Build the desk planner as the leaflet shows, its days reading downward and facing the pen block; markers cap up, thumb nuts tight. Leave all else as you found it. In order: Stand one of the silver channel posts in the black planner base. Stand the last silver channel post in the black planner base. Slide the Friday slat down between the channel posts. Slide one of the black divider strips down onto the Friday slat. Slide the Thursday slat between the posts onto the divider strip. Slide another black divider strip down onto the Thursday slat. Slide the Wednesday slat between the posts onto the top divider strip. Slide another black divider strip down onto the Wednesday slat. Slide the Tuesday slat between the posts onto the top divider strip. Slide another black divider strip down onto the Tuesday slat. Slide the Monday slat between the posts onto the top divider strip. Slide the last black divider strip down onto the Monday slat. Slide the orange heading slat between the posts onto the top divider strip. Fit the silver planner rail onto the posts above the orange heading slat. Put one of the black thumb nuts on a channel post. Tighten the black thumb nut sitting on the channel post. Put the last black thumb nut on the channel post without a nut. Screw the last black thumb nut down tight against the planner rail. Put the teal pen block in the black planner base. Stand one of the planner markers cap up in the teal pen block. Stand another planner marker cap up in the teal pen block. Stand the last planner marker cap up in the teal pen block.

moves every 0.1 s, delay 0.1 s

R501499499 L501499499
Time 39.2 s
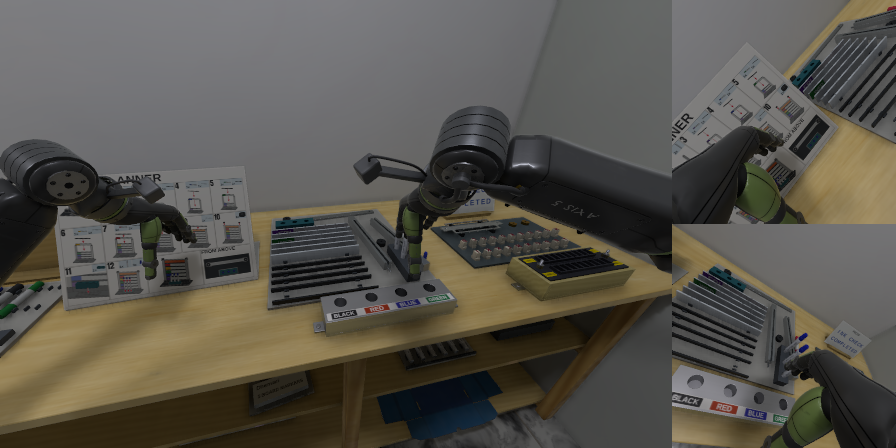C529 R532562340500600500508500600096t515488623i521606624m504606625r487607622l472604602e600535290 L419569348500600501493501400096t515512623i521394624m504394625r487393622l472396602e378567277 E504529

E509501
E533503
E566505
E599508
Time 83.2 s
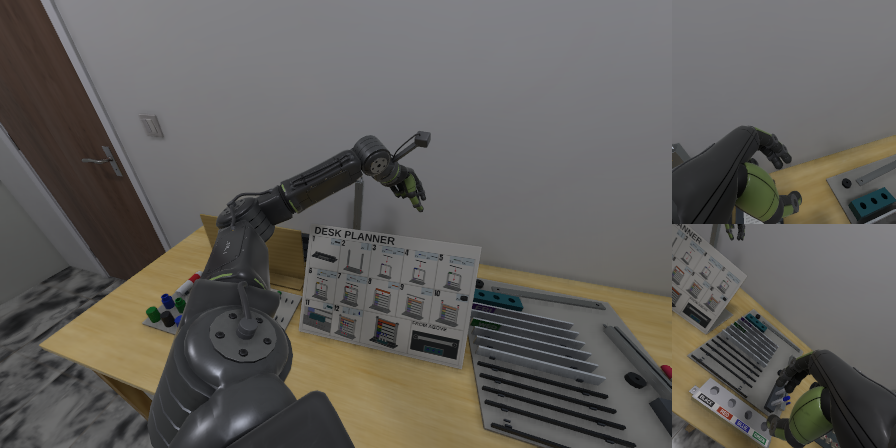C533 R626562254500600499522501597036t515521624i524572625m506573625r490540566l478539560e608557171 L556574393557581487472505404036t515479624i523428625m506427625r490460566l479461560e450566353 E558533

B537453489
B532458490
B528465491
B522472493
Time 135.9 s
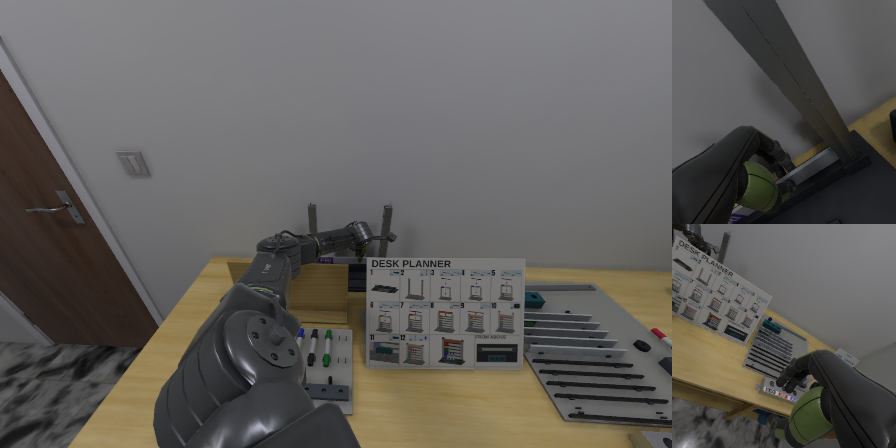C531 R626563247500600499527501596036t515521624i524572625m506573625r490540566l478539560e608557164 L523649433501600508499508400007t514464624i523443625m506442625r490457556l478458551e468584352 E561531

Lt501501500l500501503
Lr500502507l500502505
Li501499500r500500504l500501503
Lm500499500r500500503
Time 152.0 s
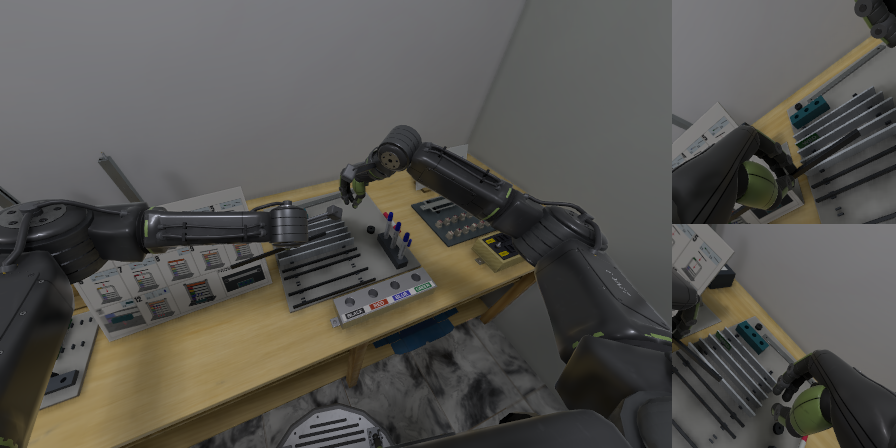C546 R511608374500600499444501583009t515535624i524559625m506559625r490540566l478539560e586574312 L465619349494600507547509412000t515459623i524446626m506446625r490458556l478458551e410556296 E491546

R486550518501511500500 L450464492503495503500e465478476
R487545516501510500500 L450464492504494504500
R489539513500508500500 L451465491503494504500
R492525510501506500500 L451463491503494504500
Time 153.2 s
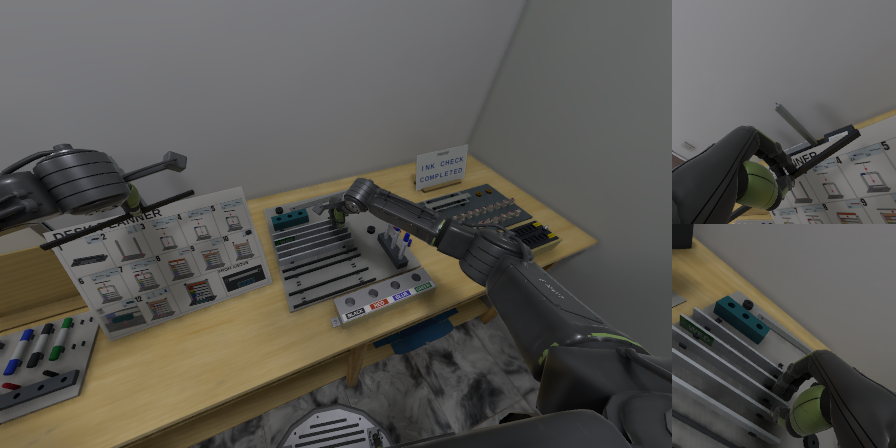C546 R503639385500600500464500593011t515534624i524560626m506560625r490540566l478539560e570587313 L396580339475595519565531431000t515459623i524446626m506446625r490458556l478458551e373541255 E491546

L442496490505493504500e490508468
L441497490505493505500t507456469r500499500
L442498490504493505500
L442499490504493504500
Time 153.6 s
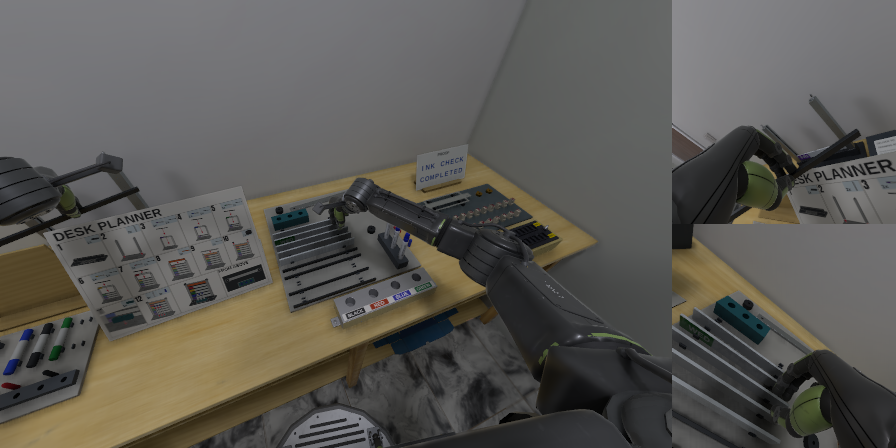C546 R503639385500600500464500593011t515534624i524560626m506560625r490540566l478539560e570587313 L370578335467592523570540440000t515459623i524446626m506446625r490458556l478458551e368545240 E491546

L441498490505493504500
L443499490505494505500
L444499491505494505500
R501499499 L448499491504494504500
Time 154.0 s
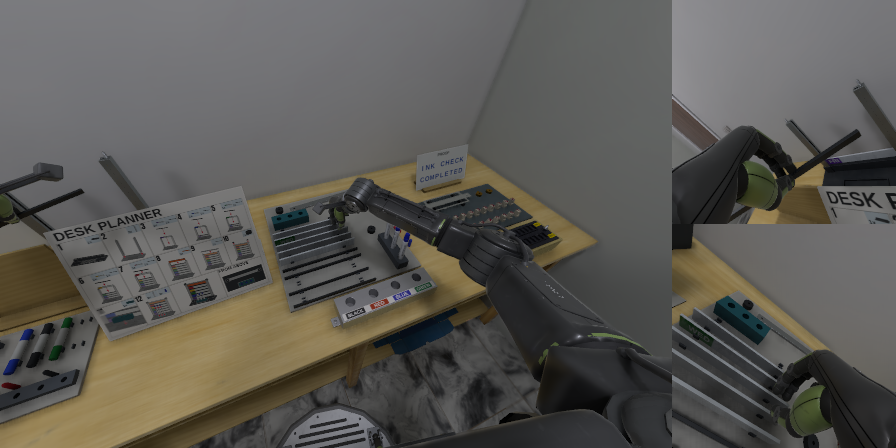C546 R503639385500600500464500593011t515534624i524560626m506560625r490540566l478539560e570587313 L343578331459588525572548450000t515459623i524446625m506446625r490457556l478458551e367549230 E491546

L456498492504494503500
L467498494503496503500
L479498496502498502500
L491498498501499501500
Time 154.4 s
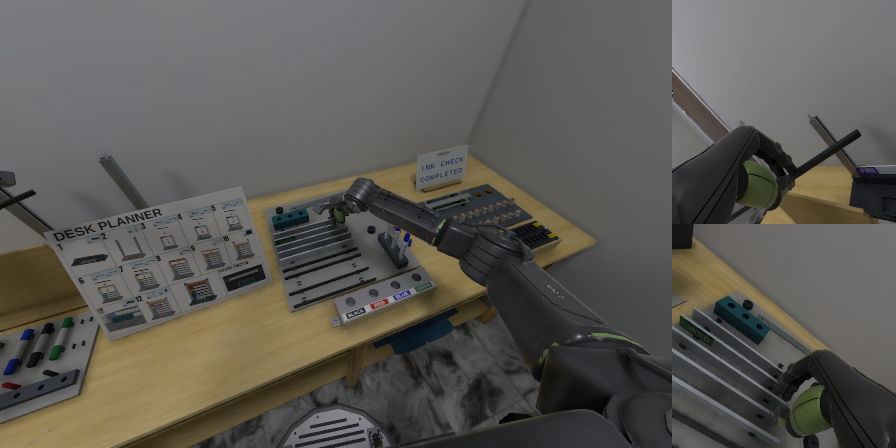C546 R503639385500600500464500593011t515534624i524560626m506560625r490540566l478539560e571587313 L323578328453585526574553459000t515459623i524446625m506446625r490457556l478458551e367550228 E491546

hold
L502498499
hold
hold
hold
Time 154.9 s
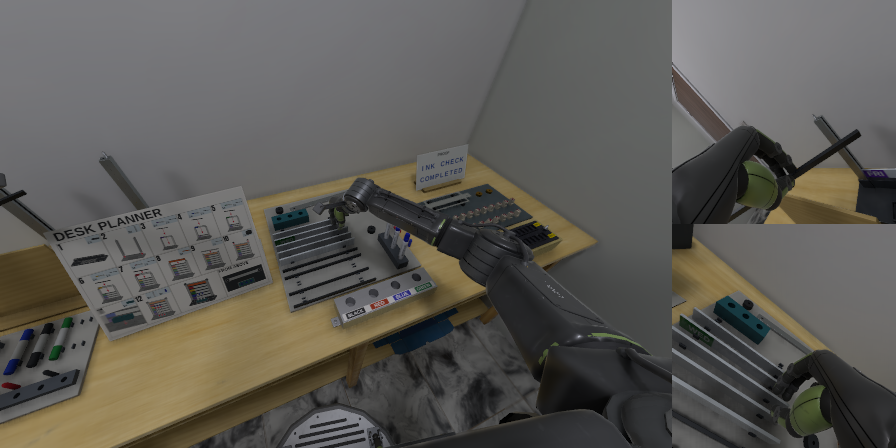C546 R503639385500600500464500593011t515534624i524560626m506560625r490540566l478539560e571587313 L320578328452584526574554460000t515459623i524446625m506446625r490457556l478458551e367551228 E491546

L502498499
L504498499
hold
hold
L501498499
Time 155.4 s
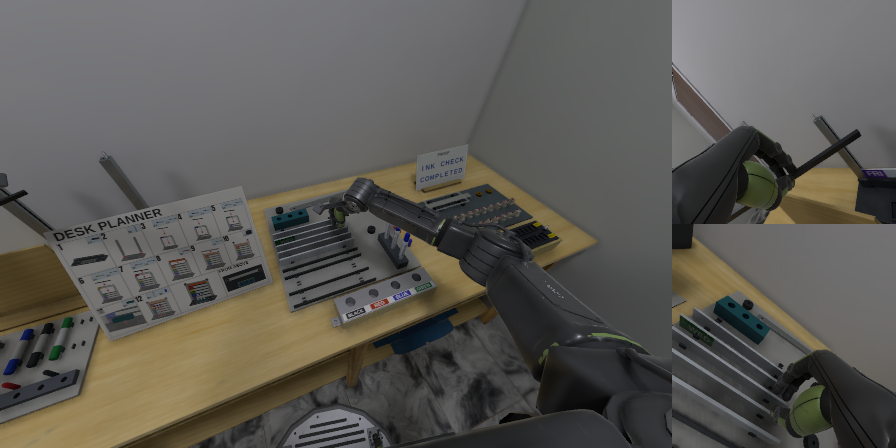C546 R503639385500600500464500593011t515534624i524560626m506560625r490540566l478539560e571587313 L321578328452584526574554460000t515459623i524446625m506446625r490457556l478458551e367551228 E491546

hold
R501501499
R502507499499500500500 Lt507457470m498526482
R502513500
R502518500500501499500
R503519499500501499500
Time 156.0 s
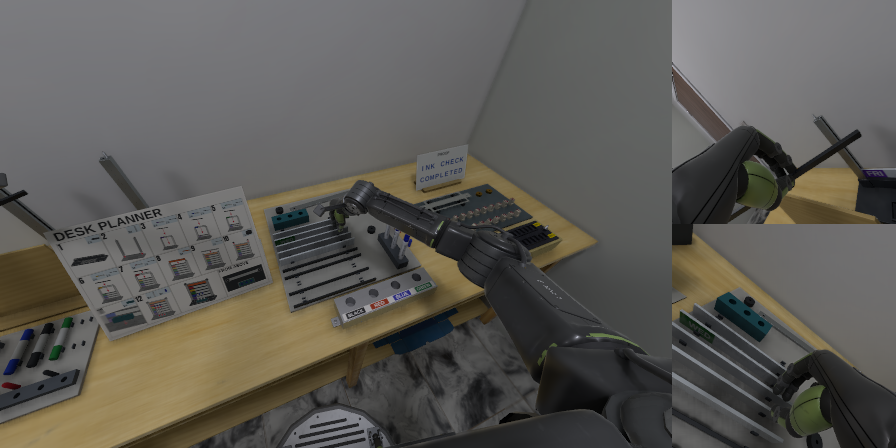C546 R503643385501600499464501593011t515534624i524560626m506560625r490540566l478539560e570588313 L321578328452584526574554460000t515459623i524446625m506446625r490457556l478458551e367551228 E491546

R502518499
R502514499
R501510499
R501507499
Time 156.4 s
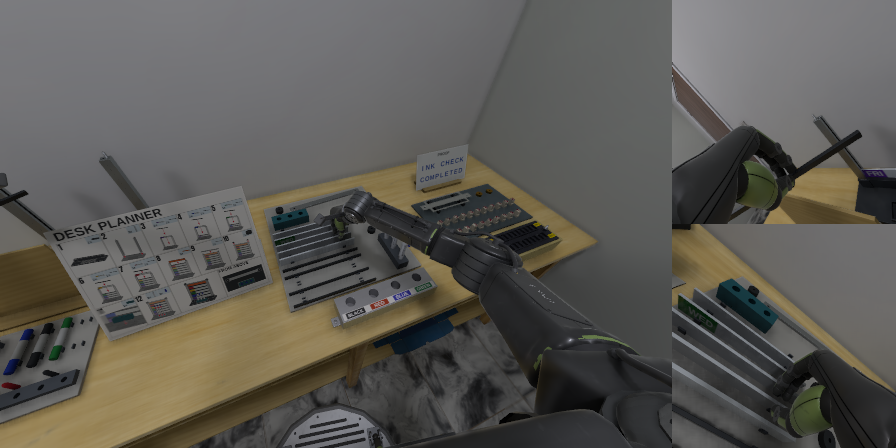C546 R504651385502600499465501594011t515534624i524560626m506560625r490540566l478539560e568591312 L321578328452584526574554460000t515459623i524446625m506446625r490457556l478458551e367550228 E491546

hold
hold
hold
Rm500501500
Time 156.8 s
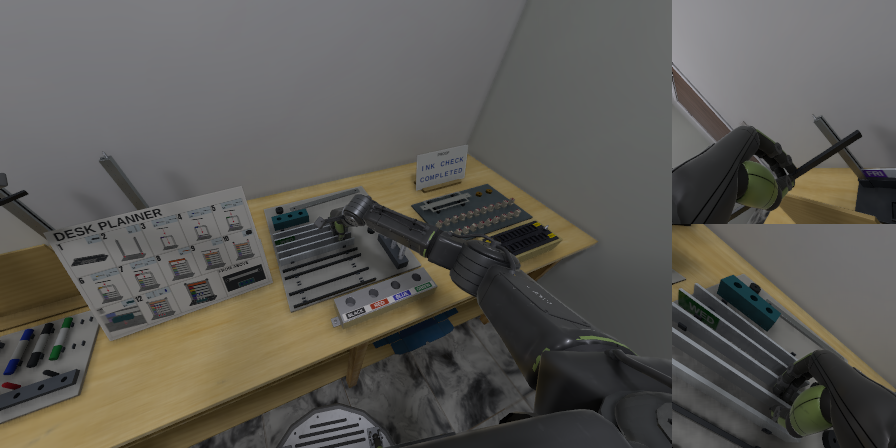C546 R503653386501600499465501594010t515534624i524560626m506559625r490540566l478539560e567592311 L321578328452584526574554460000t515459623i524446625m506446625r490457556l478458551e367550228 E491546

hold
R502500500
hold
hold
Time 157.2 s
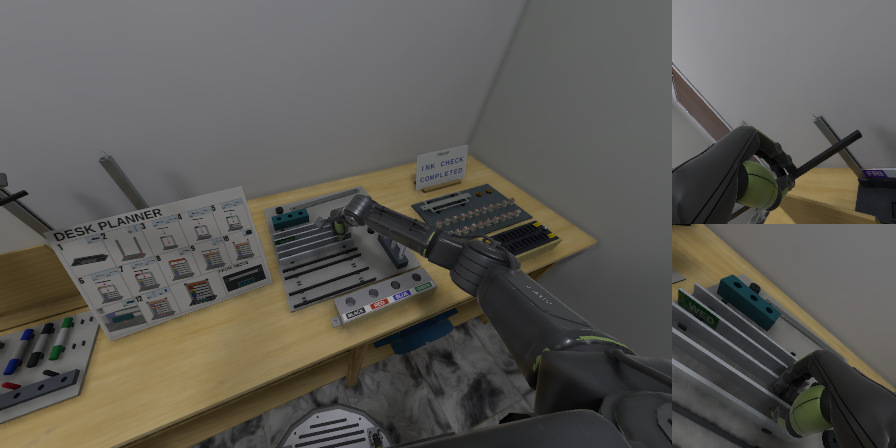C546 R504653386501600499465501594011t515534624i524560626m506559625r490540566l478539560e567592311 L321578328452584526574554460000t515459623i524446625m506446625r490457556l478458551e367550228 E491546

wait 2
Rm500502501
Rt500505500i500494500m500496501
hold
Rt500505500i499493500m500495500
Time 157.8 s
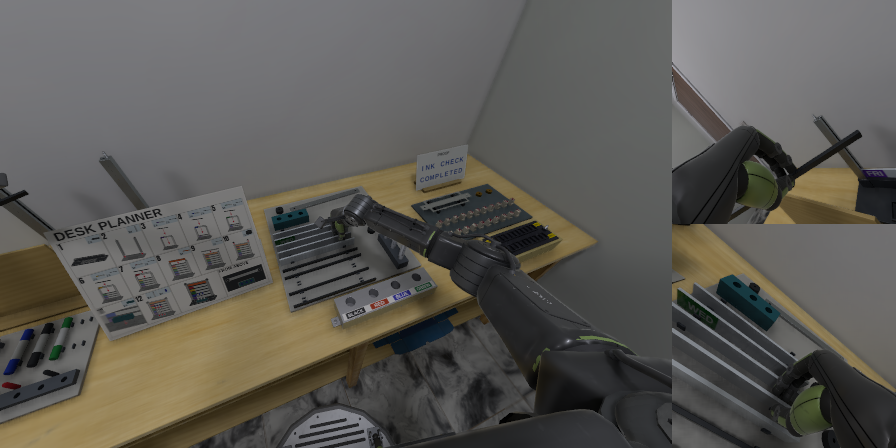C546 R504653386502600500465501594006t515536624i524557626m506557626r490540566l478539560e567592311 L321578328452584526574554460000t515459623i524446625m506446625r490457556l478458551e367550228 E491546

Rm500494500
Rt501513495i498493497m500494497l501500499
Rt504533483i496483492m499485491r500500497l501500497
Rt508548466i494475485m498478483
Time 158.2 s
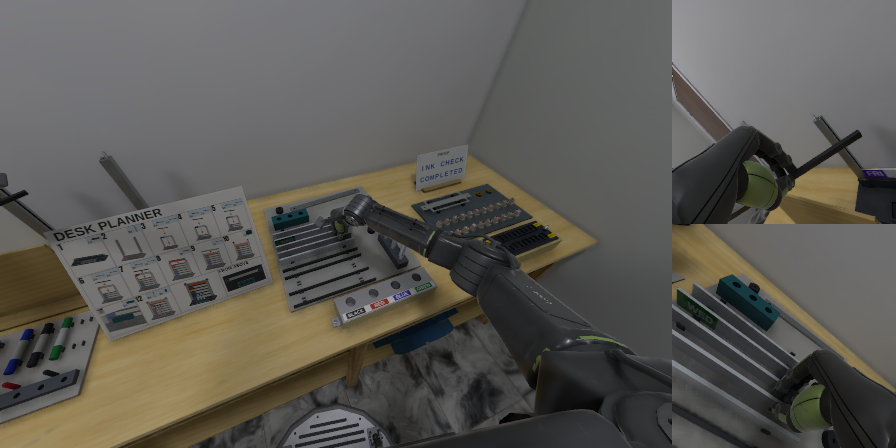C546 R504653386502600499465501594000t515538624i524554626m507554626r490540566l479539559e567592311 L321578328452584526574554460000t515459623i524446625m506446625r490457556l478458551e367550228 E491546

Rt508549464i493473484m496476483r500500497l501500497
Rt508549464i492472484m496475483r500500497l500500498
Rr500500497l500500498
Rr500500497l500500498
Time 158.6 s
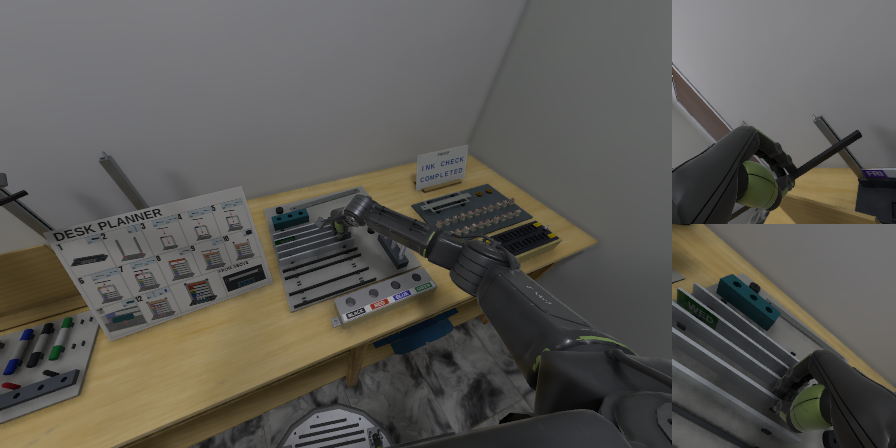C546 R504653386501600499465501594000t515541623i524554626m506554625r490540562l479539556e567592311 L321578328452584526574554460000t515459623i524446625m506446625r490457556l478458551e367550228 E491546

Rt509548465r500500497l501501498
hold
R502498499r500501498l500501498 L501497499
R502493499 L501493499499500498500t507457471
R502485499 L500487500499500496500e501494505
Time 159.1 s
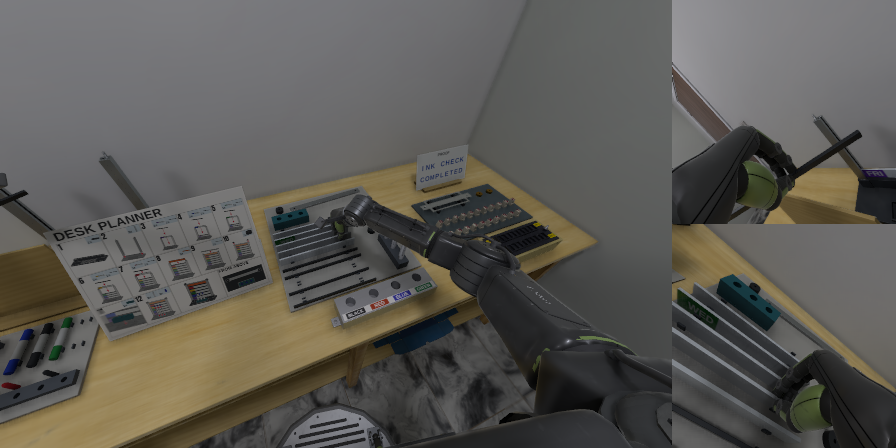C546 R504653386501600499465501594000t515541623i524554626m506554625r491540558l479540553e567592311 L320578328452584526574554460000t515459623i524446625m506446625r490457556l478458551e367550228 E491546

R501474498i493471483r499501499l500501499 L499481500498501494500e501492507
R502466496500498500500 L499478499497501492500e501491507
R507458489500494500500 L500481499497501493500
R513453481500489500500r500501499 L501485500498501496500
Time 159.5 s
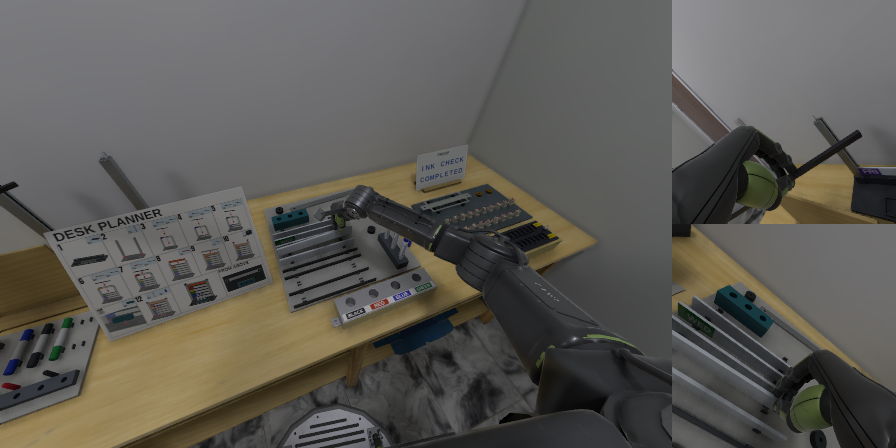C546 R504643385502600500464501593000t515541623i523554626m506554625r490541557l479541552e570588312 L320572328460589523578546457000t515459623i524446625m506446625r490457556l478458551e367548229 E491546

R520453471500483500500e540481495 L501492500499500498500
R524455464499479501500e544479491 L501496499
R526456461499478501500e543479487
R526456460499478501500e539479485
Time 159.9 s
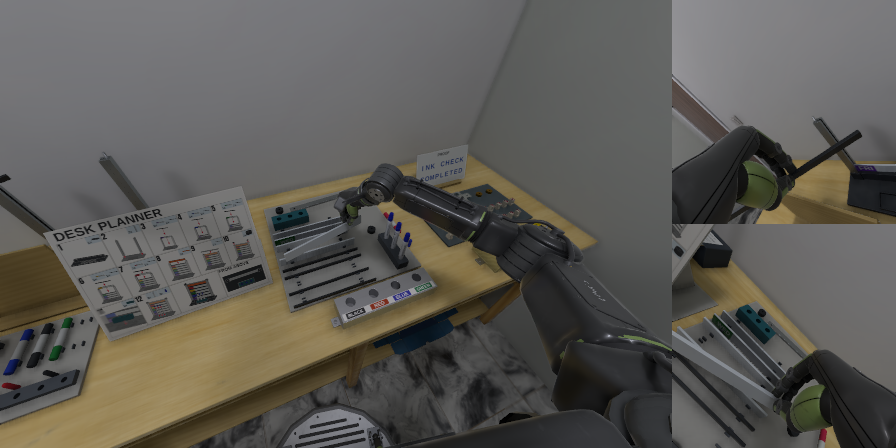C546 R511624374502600500443501582000t515541623i524554626m506554625r490542556l478542551e587580310 L320568328464591522580542456000t515459623i524446625m506446625r490457556l478458551e367547231 E491546

R525455460499477501500
R525455460499477501500
R525455461499477501500
R525456462499478500500
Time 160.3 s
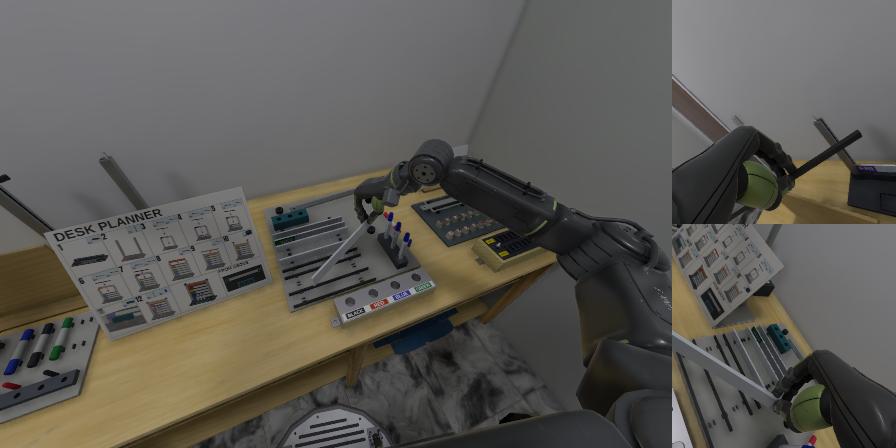C546 R522605357501600500420500559000t515541623i524554626m506554625r490542556l478542551e603571303 L319568329464591522580542456000t515459623i524446625m506446625r490457556l478458551e367547231 E491546

R523461466500481500500
R519468472499484501500
R514476480499488501500
R509484487499492501500 Li492529482m498527481
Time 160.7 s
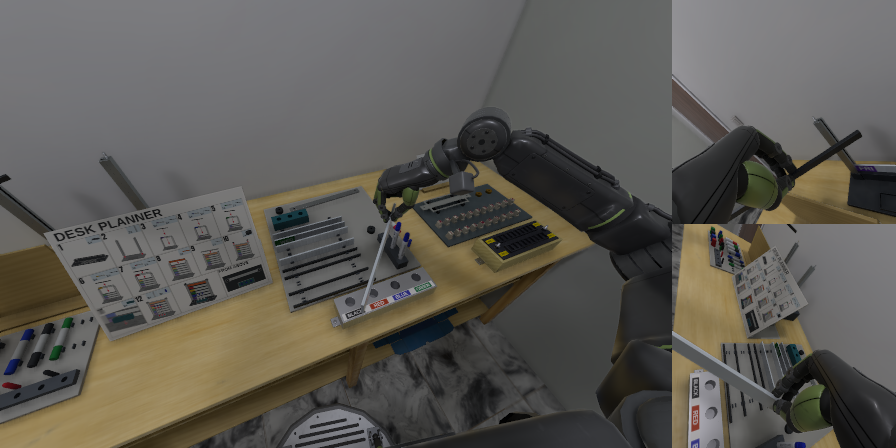C546 R531589343500600500406500534000t515541623i524554626m506554625r490542556l478542551e612565296 L319568329464591522580542456000t515459623i524446625m506446625r490457556l478458551e367547231 E491546

R505492493499496500500
hold
hold
hold
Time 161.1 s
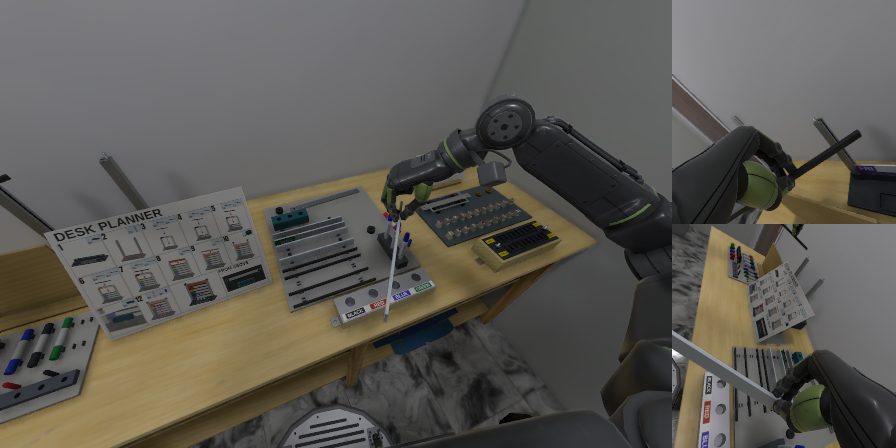C546 R533584339500600500404500527000t515541623i523554626m506554625r490542556l478542551e614563295 L319568329464591522580542456000t515459623i524447625m506446625r490457556l478458551e367547231 E491546

B499503497
B497512490
B494523480
B491534471
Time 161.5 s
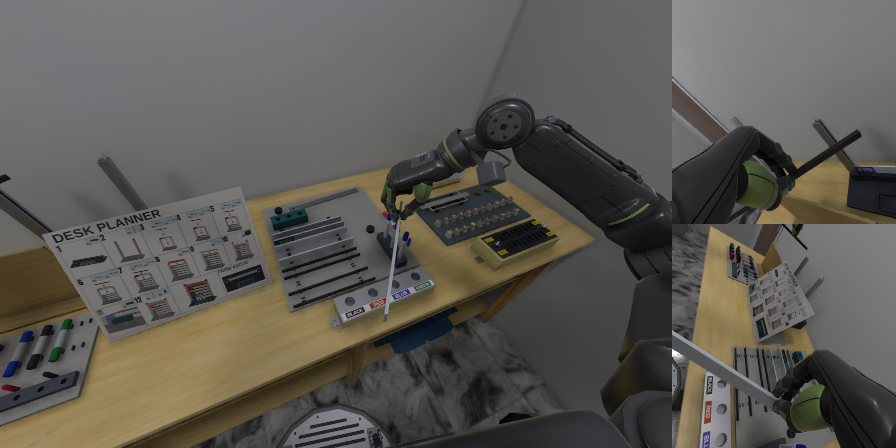C546 R533585339500600499404500527000t515541623i523554626m506554625r490542556l478542551e612563294 L319568328464591522579542456000t515459623i524447625m506446625r490457556l478458551e365547230 E491546

B489543463
B487551458
B486554455
B486555453
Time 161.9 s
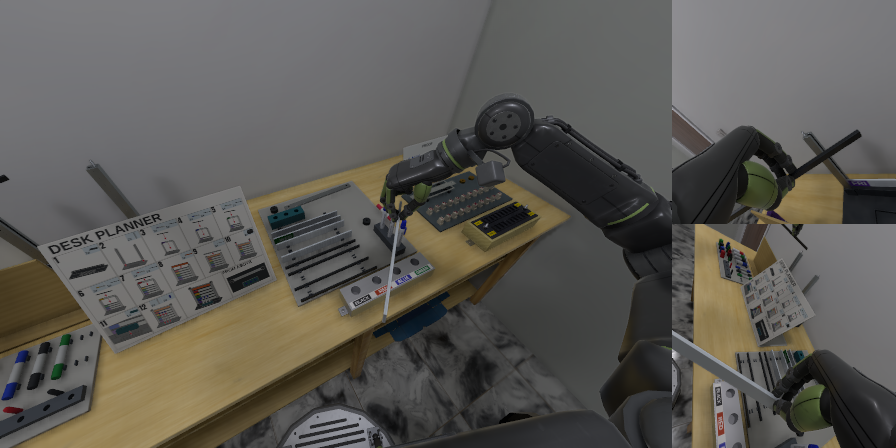C546 R533584339500600500404500527000t515541623i523554626m506554625r490542556l478542551e613563295 L319568328464591522580542456000t515459623i524447625m506446625r490457556l478458551e366547231 E491546

B487554453
B488551456
B489544462
B491535470
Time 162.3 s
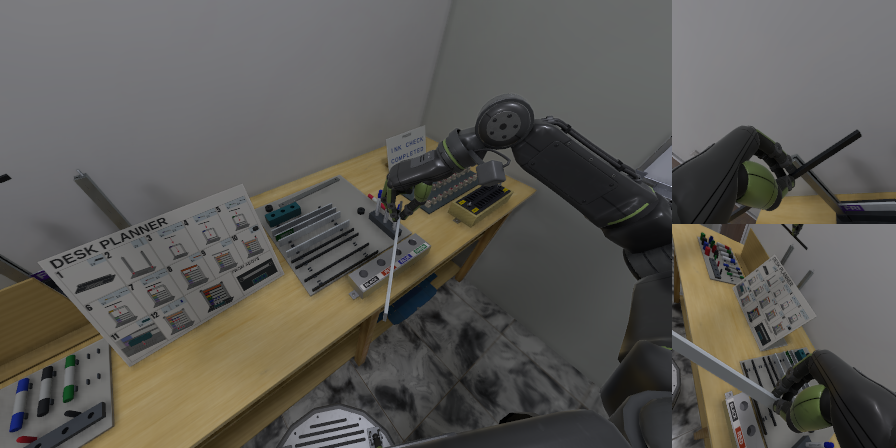C546 R533584340500600500404500527000t515541623i523554626m506554625r490542556l478542551e614563295 L320568329464591522580542456000t515459623i524447625m506446625r490457556l478458551e367547232 E491546

B494525478
B496514488
B497507494
B493509491
